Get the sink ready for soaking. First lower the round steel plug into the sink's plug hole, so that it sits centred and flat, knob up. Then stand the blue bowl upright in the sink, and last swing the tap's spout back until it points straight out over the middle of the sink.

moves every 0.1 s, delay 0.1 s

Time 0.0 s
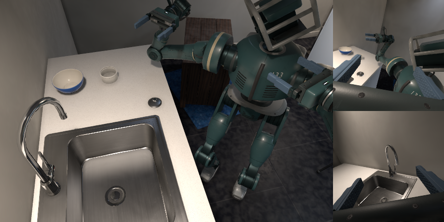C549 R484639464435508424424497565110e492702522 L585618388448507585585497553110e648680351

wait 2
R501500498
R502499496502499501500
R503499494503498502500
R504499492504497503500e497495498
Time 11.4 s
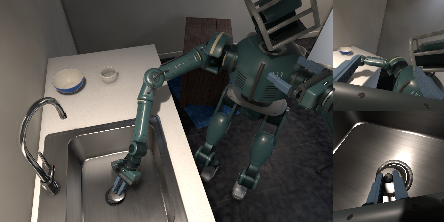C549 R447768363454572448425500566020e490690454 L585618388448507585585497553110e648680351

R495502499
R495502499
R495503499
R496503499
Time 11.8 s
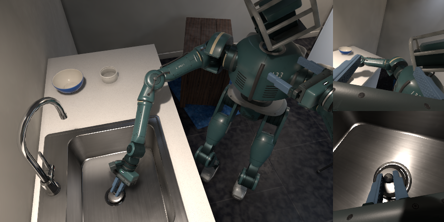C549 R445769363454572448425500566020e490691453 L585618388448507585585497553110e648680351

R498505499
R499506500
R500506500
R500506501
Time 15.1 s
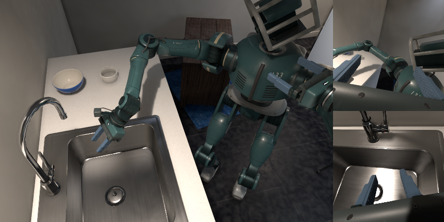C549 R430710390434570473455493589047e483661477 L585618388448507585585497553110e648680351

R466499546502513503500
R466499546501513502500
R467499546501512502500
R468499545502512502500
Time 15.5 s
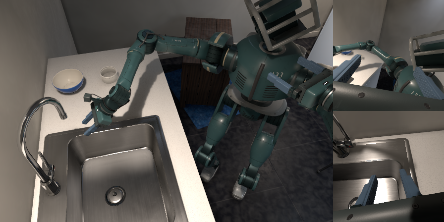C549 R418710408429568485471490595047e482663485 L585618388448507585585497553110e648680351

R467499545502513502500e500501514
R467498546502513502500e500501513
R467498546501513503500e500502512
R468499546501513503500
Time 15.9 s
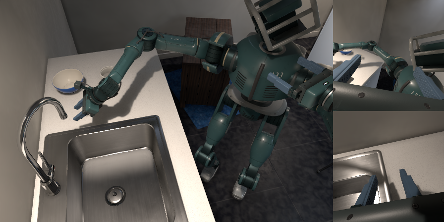C549 R405709427425566500488487598047e482664491 L585618388448507585585497553110e648680351

R468499546502513502500
R468499546502513502500
R468499545501512502500
R469499545501512502500
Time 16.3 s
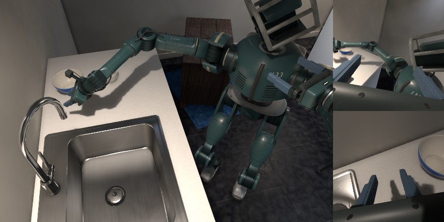C549 R392709447424564516508484598047e481666495 L585618388448507585585497553110e648680351

R470499544502512502500
R473499539502511502500
R480500529501508502500
R487500519500505502500
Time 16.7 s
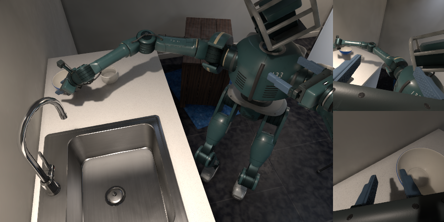C549 R379708466427561530525483595047e481668492 L585618388448507585585497553110e648680351

R494500510500503501500
R498500502
hold
hold
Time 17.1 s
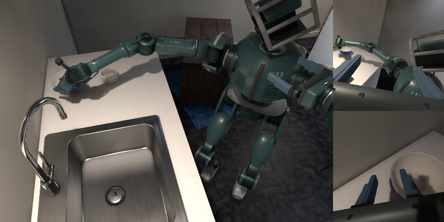C549 R377708468427560532527483595047e481669490 L585618388448507585585497553110e648680351

hold
R496507506
R492514511
R491520513
R493521510
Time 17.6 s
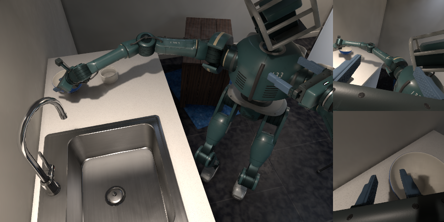C549 R375712471427560532527483595047e481671490 L585618388448507585585497553110e648680351

R496521507
R497518505
R498511503
hold
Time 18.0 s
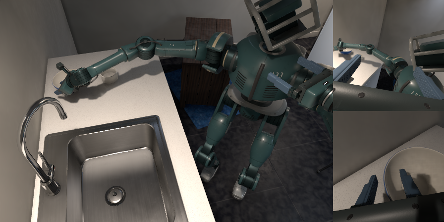C549 R374720474427560532527483595047e480675489 L585618388448507585585497553110e648680351

hold
R501500500500500500460
R500500500500500500460
R500500500500500500460
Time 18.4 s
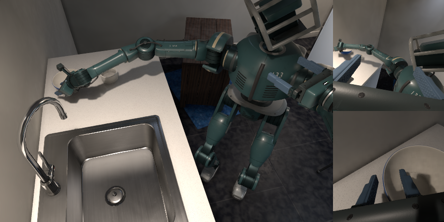C549 R374720474427560532527483595041e480675489 L585618388448507585585497553110e648680351

hold
hold
hold
hold
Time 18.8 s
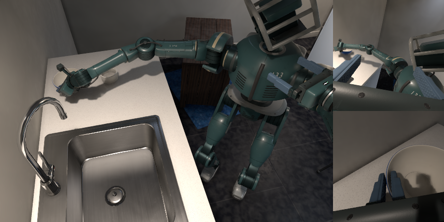C549 R374720474427560532527483595011e480675489 L585618388448507585585497553110e648680351

hold
hold
R500500500500500500500
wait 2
R503490495
R507480489
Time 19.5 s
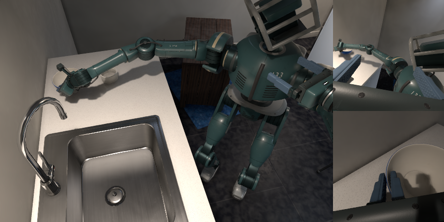C549 R374719473427560532527483595011e480674490 L584618388448507585585497553110e648680351

R514474476500497500500
R522476465501494500500
R526485456501492500500
R528493453501491501500
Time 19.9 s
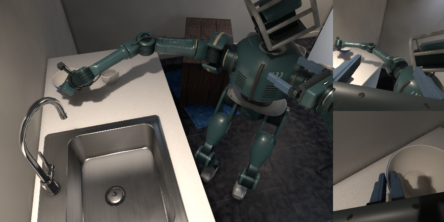C549 R382711460425561527521483596011e481669492 L585618388448507585585497553110e648680351

R529498451501491501500
R530499451501491500500
R529499451501491500500
R529499452501490500500
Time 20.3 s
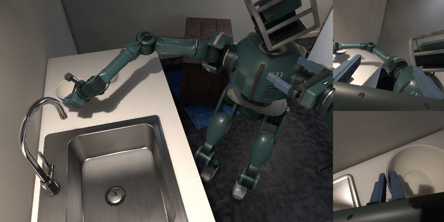C549 R394711439422560517508483598011e481668489 L585618388448507585585497553110e648680351

R529499451500490500500e502492484
R530499452500491500500
R530498451501491500500
R530499451501490500500
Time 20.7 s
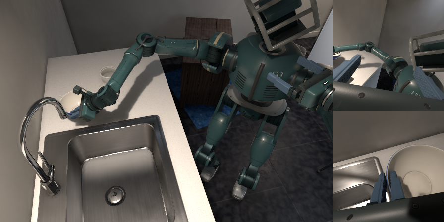C549 R406711418420560506494483598011e482665481 L585618388448507585585497553110e648680351

R529499451501490500500
R530500451501491500500
R530499451501491500500
R530501452501490500500
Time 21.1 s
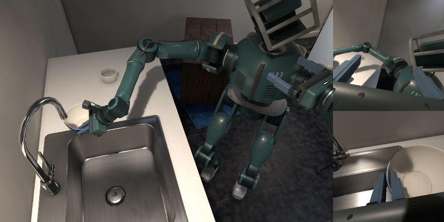C549 R418711397420560495481483597011e484665470 L585618388448507585585497553110e648680351

R529508453501491501500e510500470
R527517457501492501500e511503469
R522530464501494500500
R516542474500496500500
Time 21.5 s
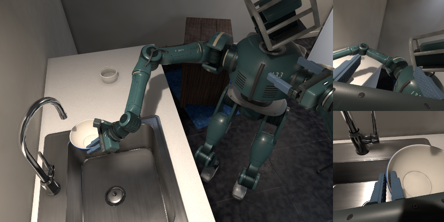C549 R428716380421560487471483594011e487666461 L585618387448507585585497553110e648680351

R510550484
R506553491
R505554493501500500500
R504553494
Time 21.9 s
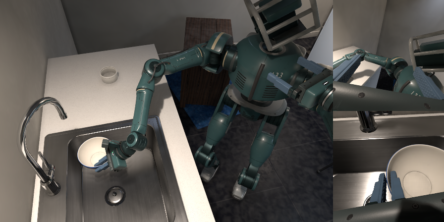C549 R432740373422560484468483593011e491679450 L585618388448507585585497553110e648680351

R504548495
R503541497
R502531499
R501522500
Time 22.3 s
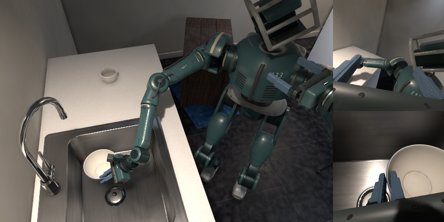C549 R433758372422560484468483593011e495690444 L585618388448507585585497553110e648680351

R500511500
R501503500
hold
hold
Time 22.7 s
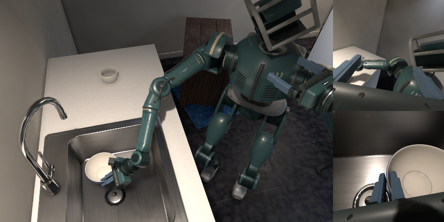C549 R433761372422560484468483593011e496693443 L585618388448507585585497553110e648680351

hold
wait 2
R499498500
hold
hold
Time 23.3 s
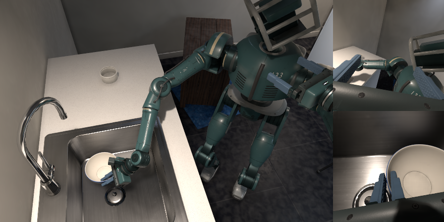C549 R432761372422560484468483593011e497693443 L585618388448507585585497553110e648680351

hold
R501500501
R501502501
R500504501
R500505500
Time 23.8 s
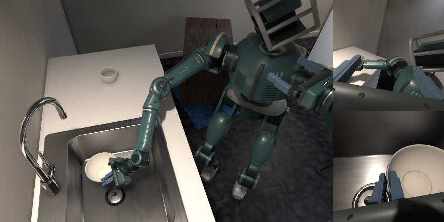C549 R433762372422560484468483593011e497693443 L585618388448507585585497553110e648680351

R501505500
R501506500
R500499500501500500500
hold
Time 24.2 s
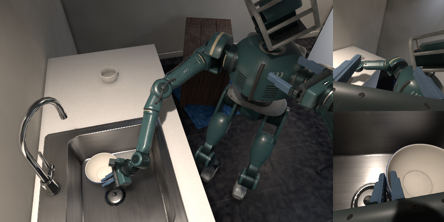C549 R433763372421560485468482593011e498694442 L585618388448507585585497553110e648680351

R500499500500500500500
hold
hold
hold
R500500501500500500536
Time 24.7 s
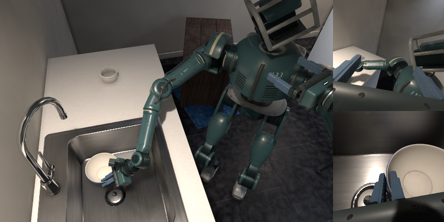C549 R433763372422560484468482593011e497694443 L585618388448507585585497553110e648680351

hold
hold
hold
hold
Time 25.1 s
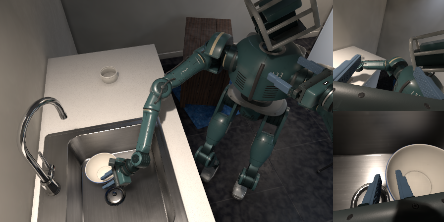C549 R433763372422560484468482593039e497694443 L585618388448507585585497553110e648680351

hold
R500499500
R500491500
R500480500
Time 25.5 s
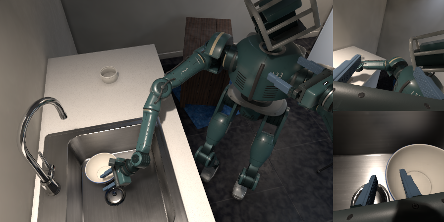C549 R433762372422560485468482593047e497693443 L585618388448507585585497553110e648680351

R498466501499500500500
R496456504499499500500
R492451507499498500500
R488450510499497499500
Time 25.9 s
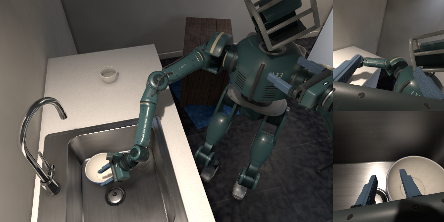C549 R432747373422560483467483593047e491682450 L585618388448507585585497553110e648680351

R485452513499496499500
R485452515498495500519e487472530
R487453517498495500500
R489452520498495500500
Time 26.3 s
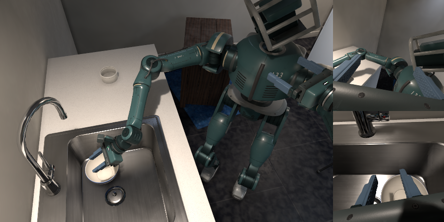C549 R426727378423560477461485591051e485671462 L585618388448507585585497553110e648680351

R492454523498494499500
R494455525497493499500
R496456527497492500500
R498457529497491500500
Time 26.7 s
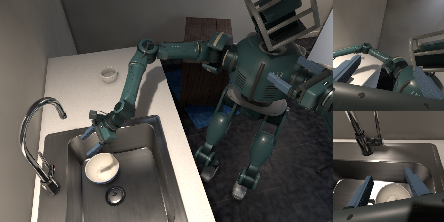C549 R423710387426560470454489588066e482666475 L585618388448507585585497553110e648680351

R499457530497491499500
R499457530496492499500e502494542
R499457528496492499500
R498457525497491499500
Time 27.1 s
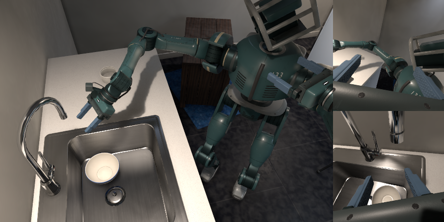C549 R423690401432559456443494582066e482663498 L585618388448507585585497553110e648680351

R493456515497491499500
R489457504497491499500
R489466495498493500500
R491477493498496500500
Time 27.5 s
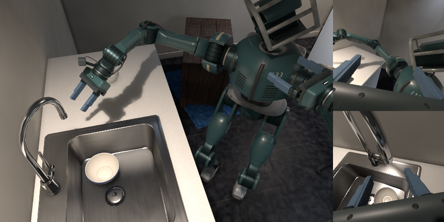C549 R420672406439558445433499574066e483661500 L585618388448507585585497553110e648680351

R495488495499498500500
R498496498
hold
hold
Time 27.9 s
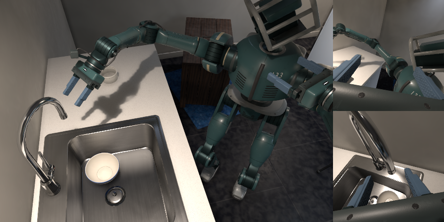C549 R418668404441557443431500572066e483660498 L585618388448507585585497553110e648680351

hold
hold
R500501500
hold
R500501500
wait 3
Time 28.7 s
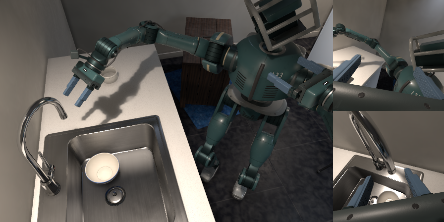C549 R418668404441557443431500572066e483660498 L585618388448507585585497553110e648680351

R495505496500500500489
R489509492
R485514488
R483515486
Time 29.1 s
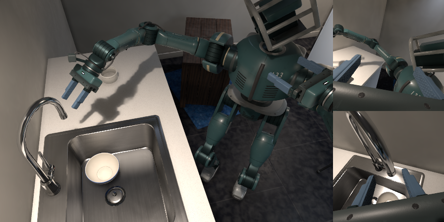C549 R414672401441557443431500572055e483660494 L585618388448507585585497553110e648680351

R484515485e500499482
R485513486
R487511489
R490510491
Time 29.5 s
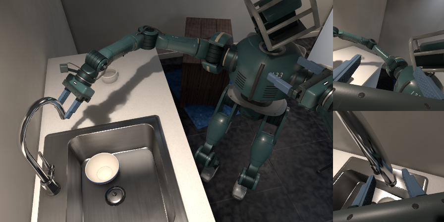C549 R408677396441557444431499572055e483660487 L585618388448507585585497553110e648680351

R495505495499500499500
hold
R500499500500500500500
R500500500500500501460
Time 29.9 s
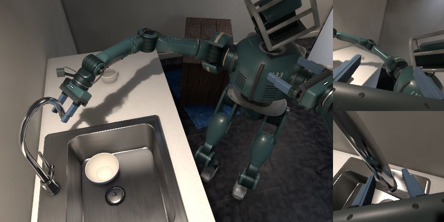C549 R406679394441557443431500572055e482661485 L585618388448507585585497553110e648680351

R500500499500500500460
R500500500500500500460
R500500500500500500460
R500500500500500500467
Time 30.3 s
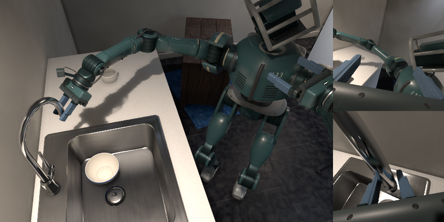C549 R406679394441557443431500572029e482661485 L585618388448507585585497553110e648680351

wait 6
R501499499
hold
hold
R507499497499502500500
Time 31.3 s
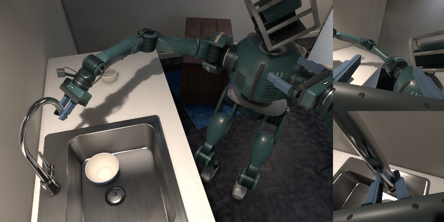C549 R406679394441557444431499572023e483661485 L585618388448507585585497553110e648680351

R514499495500505500500
R522499490500507499500
R528499487499508499500
R531499482499509500500
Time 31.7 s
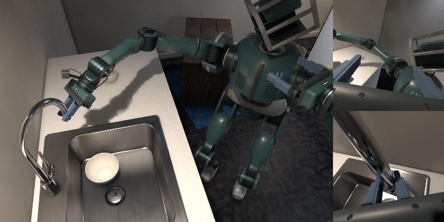C549 R412679392436558450438499578023e483658484 L584618388448507585585497553110e648680351

R530500479498509500500
R529500476499509499500
R527500474499510499500
R524501472499510500500e511488468
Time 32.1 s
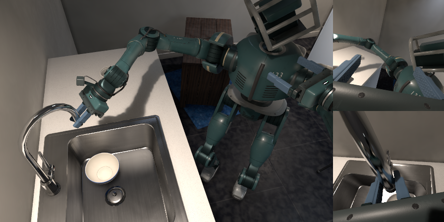C549 R424678384429558460450499587023e485655475 L585618388448507585585497553110e648680351

R522501470498510500500e513490463
R519502468499510500500
R517502467499510499500
R513503469499509499500
